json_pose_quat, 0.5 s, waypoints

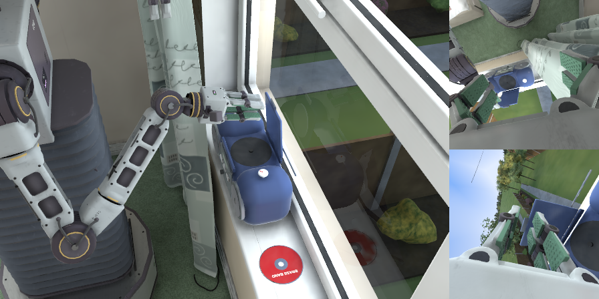R 631 -220 328, 97 0 -24, -24 1 -97, 25. L 430 -2 530, 0 0 -100, 0 100 0, 112. Camera 340 -1112 1101, 16 69 -70, 97 -24 -1
{"right": {"position": [0.631, -0.220, 0.328], "rotation": [0.436, -0.553, 0.562, -0.433], "gripper": 0.025}, "left": {"position": [0.430, -0.002, 0.530], "rotation": [0.001, 0.000, -1.000, 0.000], "gripper": 0.112}}

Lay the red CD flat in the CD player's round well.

{"right": {"position": [0.591, -0.333, 0.284], "rotation": [0.374, -0.572, 0.621, -0.386], "gripper": 0.019}, "left": {"position": [0.430, -0.003, 0.529], "rotation": [0.001, 0.001, -1.000, 0.000]}}
